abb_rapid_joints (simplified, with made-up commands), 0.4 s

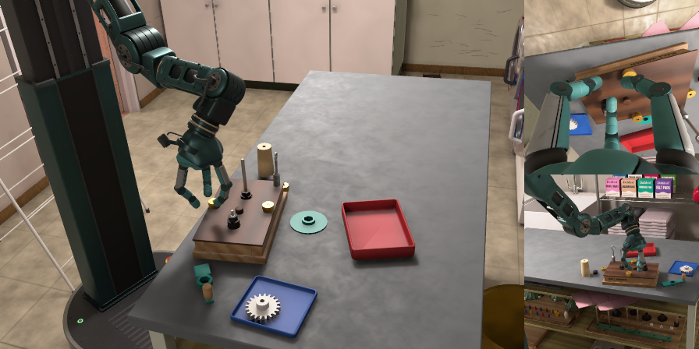R joints -1 30 61 -39 -101 -78, 524 -64 97, 0 0 -100, 26 96 0, 33, tips 0 -25 153, 21 12 152, -22 13 152. Torso joints 822. Base. Camera 1317 -667 747, -61 60 -52, 73 68 -7
MoveAbsJ [-0.6,29.8,61.3,-39.3,-101.0,-78.4], v10, fine, tool0;
g_MoveTo 33.5;
Set_thumb [0.0,-25.2,152.6];
Set_index [21.4,12.3,152.3];
Set_middle [-21.8,12.6,152.4];
Set_torso [821.7];
Set_base [0.0,0.0,0.0];

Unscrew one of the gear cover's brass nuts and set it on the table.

MoveAbsJ [-3.3,30.2,60.0,-36.1,-109.6,-65.8], v80, fine, tool0;
g_MoveTo 34.0;
Set_thumb [0.0,-25.0,152.3];
Set_index [21.1,12.8,151.8];
Set_middle [-22.2,13.1,152.5];
Set_base [-0.1,0.0,0.0];
